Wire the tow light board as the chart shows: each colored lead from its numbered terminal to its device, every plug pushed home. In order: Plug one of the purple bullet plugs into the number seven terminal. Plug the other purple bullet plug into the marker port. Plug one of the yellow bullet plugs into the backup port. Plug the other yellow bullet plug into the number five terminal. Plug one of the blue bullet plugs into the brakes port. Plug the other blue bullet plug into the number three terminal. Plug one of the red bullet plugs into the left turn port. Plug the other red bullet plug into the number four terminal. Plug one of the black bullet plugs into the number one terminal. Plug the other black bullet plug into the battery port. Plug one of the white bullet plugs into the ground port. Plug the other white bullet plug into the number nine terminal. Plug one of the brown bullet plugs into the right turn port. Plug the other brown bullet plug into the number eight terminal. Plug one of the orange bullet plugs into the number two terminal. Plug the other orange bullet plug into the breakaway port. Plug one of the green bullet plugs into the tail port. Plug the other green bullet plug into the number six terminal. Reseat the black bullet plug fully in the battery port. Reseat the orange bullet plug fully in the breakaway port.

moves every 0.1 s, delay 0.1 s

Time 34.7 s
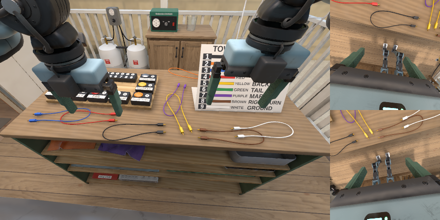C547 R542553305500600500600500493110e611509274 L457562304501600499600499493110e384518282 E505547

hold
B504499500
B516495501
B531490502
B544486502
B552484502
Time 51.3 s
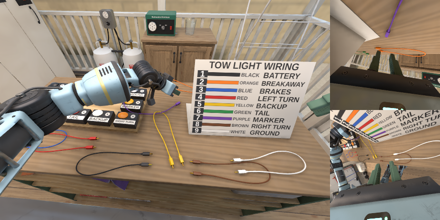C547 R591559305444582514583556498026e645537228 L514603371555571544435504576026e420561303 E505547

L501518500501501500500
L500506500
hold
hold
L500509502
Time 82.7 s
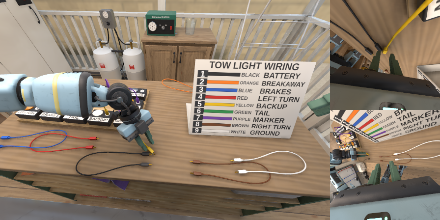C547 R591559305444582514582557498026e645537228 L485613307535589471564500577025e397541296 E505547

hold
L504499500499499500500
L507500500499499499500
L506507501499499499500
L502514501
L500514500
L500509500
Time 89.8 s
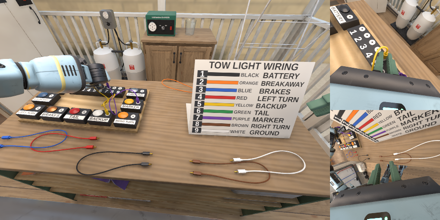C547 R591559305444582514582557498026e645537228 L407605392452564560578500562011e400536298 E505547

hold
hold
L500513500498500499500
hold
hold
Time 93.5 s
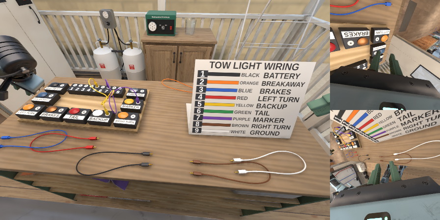C547 R591559305444582514582557498026e645537228 L366577342436572525426433501026e364533262 E505547

L472506473521466493500
L472508473521467495500
L472511472522466496500
L472514473522466496500
L473519473522466497500
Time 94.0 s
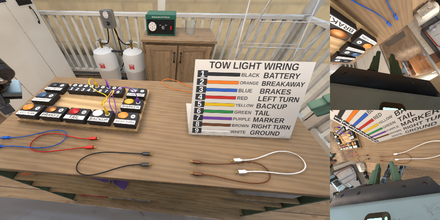C547 R591559305444582514582557498026e645537228 L352581327432572512440455434026e358539250 E505547

L473526473523467499500
L473533473522468500500
L476544477519471500500
L481553482516477500500
L489548489510486500500
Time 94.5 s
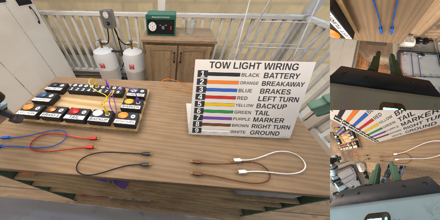C547 R591559305444582514582557498026e645537228 L337597313429571499491490401026e356543241 E505547

L495535495505494500500
L500519499502498500500
hold
hold
hold
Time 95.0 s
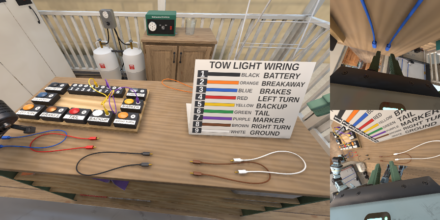C547 R591559305444582514582557498026e645537228 L334613310429571497504500400026e356545242 E505547

hold
L498502498
L497505496500499500500
L498511496
L499516499
L500514500
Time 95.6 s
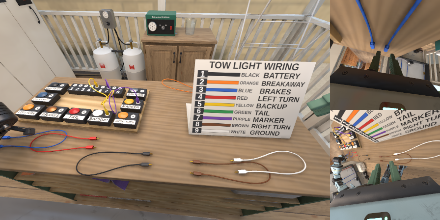C547 R591559305444582514582557498026e645537228 L334615309429571496505500400026e356546242 E505547

L500509500
hold
L500502500
hold
L500500500500500500474
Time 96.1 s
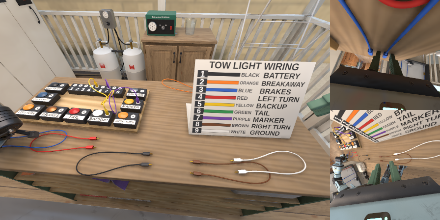C547 R591559305444582514582557498026e645537228 L334619309429571496505500400026e356546243 E505547

hold
hold
hold
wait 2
L500497500
L500492500
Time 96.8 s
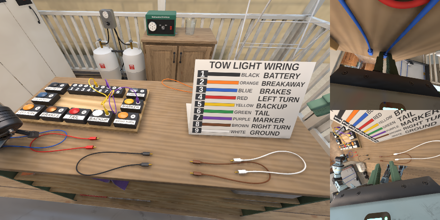C547 R591559305444582514582557498026e645537228 L334619308429571496505500400010e356546243 E505547

L500484500
L500476500
L501465500500500499500
L504456502500500497500
L510449508501500491500
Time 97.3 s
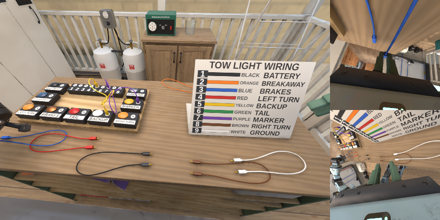C547 R591559305444582514582557498026e645537228 L334606309430572497505500400010e355545239 E505547

L517447515502500483500
L527453523503499474500
L536465529504499467500
L541476534505499462500
L542486535505499461500e507490526
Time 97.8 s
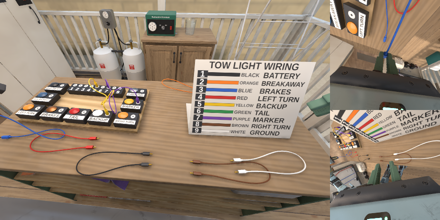C547 R591559305444582514582557498026e645537228 L347583320467594501507504400010e356541242 E505547

L543494535504499461500e509491527
L544498535503499460500
L543504534503499460500
L542511534503499461500
L537525531502499464500
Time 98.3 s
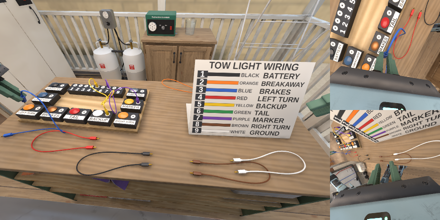C547 R591559305444582514582556498026e645537228 L370582339538592508513503401010e361538258 E505547

L531537527501499469500
L519539517501499481500
L509533508501499492500
L502518501
L500507499
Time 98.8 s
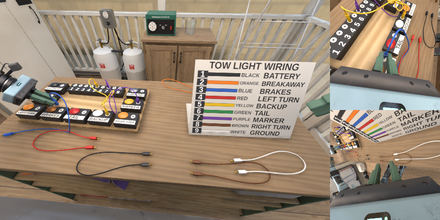C547 R592559305444582514582556498026e645537228 L381599349569571510515500401010e369549271 E505547

L500500500500500500500
hold
L500500500
hold
L500501499
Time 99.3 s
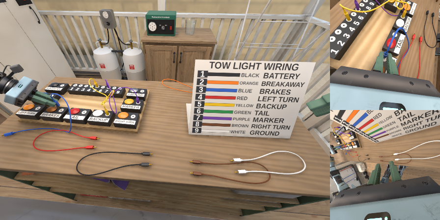C547 R591559305444582514582557498026e645537228 L381599349569571510515500401010e369550271 E505547

L500504498
L499507497
L499507497
L500506499
L500505500
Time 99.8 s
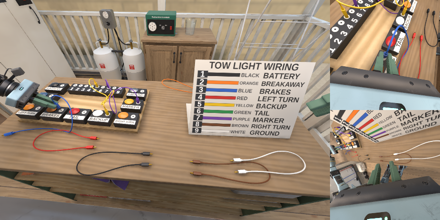C547 R592559305444582514582557498026e645537228 L381602348569571510515500401010e369550271 E505547

L500505500
L500505500
L500504500
L500503500
hold
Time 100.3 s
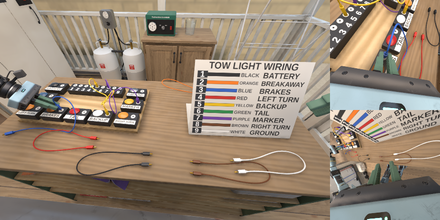C547 R591559305444582514582557498026e645537228 L381604348570571511515500401010e369551271 E505547

hold
hold
L500505500
L500508500
L500509500
L500511500
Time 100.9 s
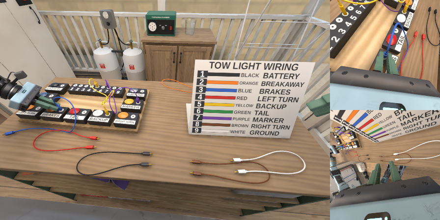C547 R591559305444582514582557498026e645537228 L381605348570571511515500401010e369552271 E505547

L500513500
L500512500
L500513500
hold
hold
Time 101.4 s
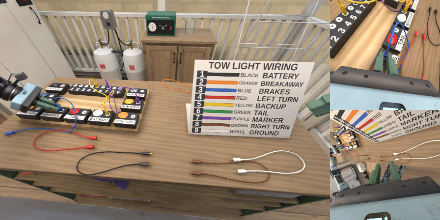C547 R591559305444582514582557498026e645537228 L381606348571570511515501401011e370553273 E505547

L500507500
L500501500
L500500500
hold
hold
hold
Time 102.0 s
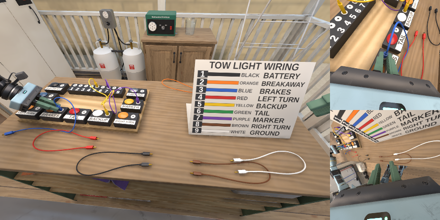C547 R591559305444582514582557498026e645537228 L381606348570571510515500401011e370552271 E505547

L500500500500500500510
hold
hold
hold
L499498500
L492487498
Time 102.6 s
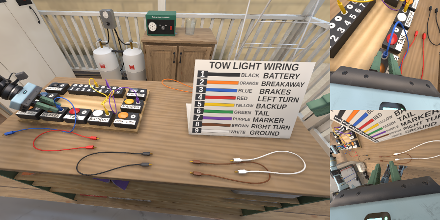C547 R591559305444582514582557498026e645537228 L381606348570571510515500401021e370552271 E505547

L484473497
L484457497
L487448497499500503500
L480454491494499514500
L470467485489497526505e496469492
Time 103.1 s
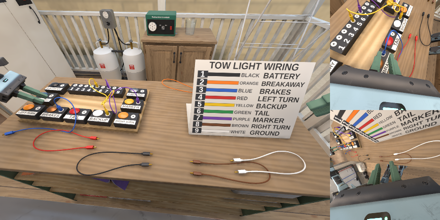C547 R592559305444582514582556498026e645537228 L375589347568572510515500401021e369546271 E505547

L464482482488496532500
L461493480488496535500
L459500480488496536500
L459503481489495537500
L459509482491495537500
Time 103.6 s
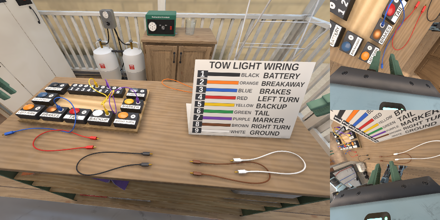C547 R591559305444582514582557498026e645537228 L356579337518598495525490404026e366534266 E505547

L460517481492495537500
L463532483493496534500
L468545486495497530500
L477554491497498522500e499514500
L486555494498499513500e503513507
